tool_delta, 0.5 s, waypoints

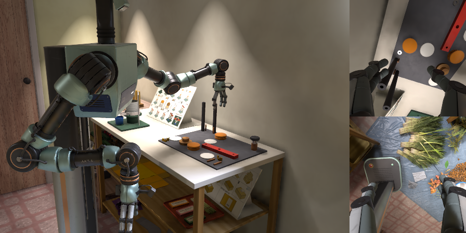R -140 601 850, 0 100 -6, -8 -6 -99, 126, tips 0 -75 146, 12 74 147, -12 74 147. L 259 403 1693, 0 100 0, -57 0 -82, 82, tips 0 50 145, 12 -49 147, -12 -49 147. Base. Camera 1426, 0 27 96, 100 -1 0

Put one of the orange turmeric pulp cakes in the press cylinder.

R499499499t500500500i500500500m500500500 L527508644500501499499t500500500i500500500m500500500 B500500500
